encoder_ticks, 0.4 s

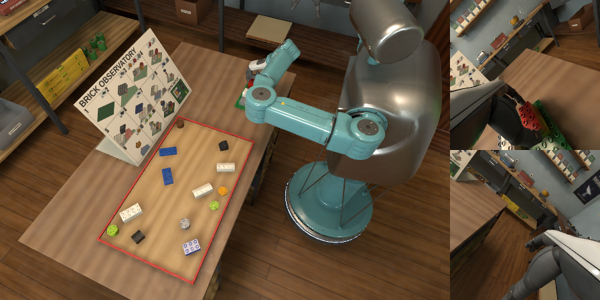R joints 128 98 -76 131 -95 91 -138, 419 -420 204, 0 0 -100, 98 -20 0, 96, tips 15 -12 123, 21 106 124, 4 106 125. L joints 104 0 -90 99 50 -94 96, 516 -84 50, 0 0 -100, -100 3 0, 39, tips 15 -9 124, 14 -81 125, 6 -45 63. Torso joints 143. Base. Camera 309 808 888, 20 -51 -83, -93 -37 1
3506,3164,1184,3539,970,3089,484,96,15,-12,123,21,106,124,4,106,125,3236,2052,1020,3174,2622,976,3137,39,15,-9,124,14,-81,125,6,-45,63,143,0,0,2048

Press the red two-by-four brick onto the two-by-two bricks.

3505,3162,1183,3536,969,3089,483,96,15,-12,123,21,106,124,4,106,125,3218,2052,1003,3170,2604,989,3142,24,17,-39,119,17,-53,119,6,-45,63,143,0,0,2048
